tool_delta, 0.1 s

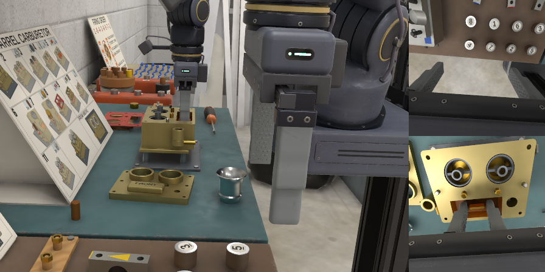R -31 251 957, 0 100 0, -2 0 100, 31. L 62 140 351, 0 100 0, -3 0 100, 110. Base. Camera 1128, 1 30 96, 100 -5 0

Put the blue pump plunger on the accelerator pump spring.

R501502491500500500507 L500500500 B500500500
